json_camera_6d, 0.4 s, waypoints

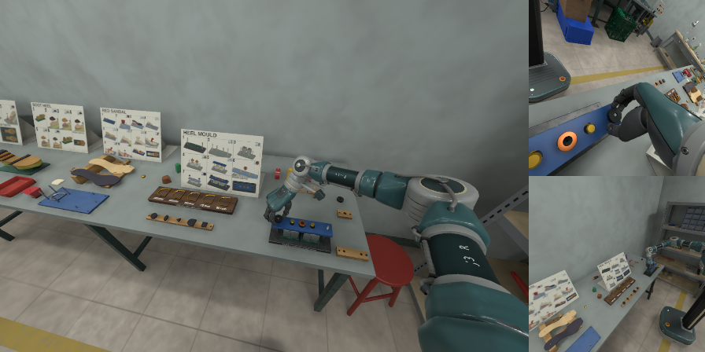R 54 160 671, 2 75 66, -89 31 -33, 31, tips 15 24 125, 24 69 126, 6 69 126, -10 42 57, -22 41 51. Base. Camera 667, 0 -75 -66
{"arm": {"position": [0.054, 0.160, 0.671], "rotation": [0.451, 0.588, -0.672, -0.893, 0.309, -0.328], "gripper": 0.031, "thumb": [0.015, 0.024, 0.125], "index": [0.024, 0.069, 0.126], "middle": [0.006, 0.069, 0.126], "ring": [-0.010, 0.042, 0.057], "little": [-0.022, 0.041, 0.051]}, "base": [0.000, 0.000, 0.000]}

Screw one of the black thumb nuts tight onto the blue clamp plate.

{"arm": {"position": [0.054, 0.160, 0.672], "rotation": [0.964, 0.160, -0.213, -0.265, 0.643, -0.719], "gripper": 0.034, "thumb": [0.015, 0.023, 0.125], "index": [0.023, 0.072, 0.125], "middle": [0.006, 0.072, 0.126], "ring": [-0.010, 0.040, 0.065], "little": [-0.021, 0.038, 0.057]}, "base": [0.000, 0.000, 0.000]}
